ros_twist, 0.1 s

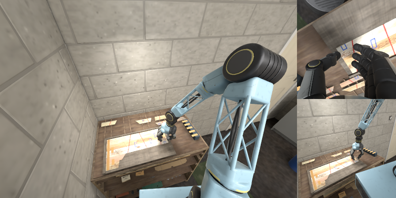R 543 34 79, 4 11 -99, 30 95 11, 34, tips 0 -30 176, 30 28 178, 0 28 178, -30 28 178. Base. Camera 26 199 886, 79 -4 -61, -5 -100 0

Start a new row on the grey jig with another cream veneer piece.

twist: {linear: {x: 0.009, y: -0.014, z: -0.026}, angular: {x: 0.10, y: -0.03, z: 1.30}}
gripper: {position: 0.034}
thumb: {thumb_x: 0.000, thumb_y: 0.000, thumb_z: 0.000}
index: {index_x: 0.000, index_y: 0.000, index_z: 0.000}
middle: {middle_x: 0.000, middle_y: 0.000, middle_z: 0.000}
ring: {ring_x: 0.000, ring_y: 0.000, ring_z: 0.000}
cmd_vel: {linear: {x: 0.000, y: 0.000}, angular: {z: 0.00}}
